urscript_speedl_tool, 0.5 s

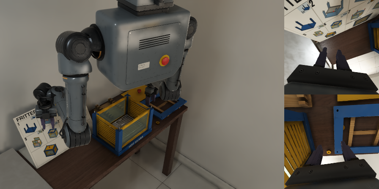R 135 1066 1475, 0 100 0, 55 1 83, 60. L -408 946 1043, 0 100 0, 97 0 25, 32. Base. Camera 1195, 4 57 82, 100 -7 0

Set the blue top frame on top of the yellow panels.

speedl(in_tool([0.015, 0.061, 0.082, 0.01, 0.01, 0.24]), a=5) # right
rq_move(93) # right
speedl(in_tool([0.000, 0.000, 0.000, 0.00, 0.00, 0.00]), a=5) # left
rq_move(167) # left
set_base([0.000, 0.000, 0.000])
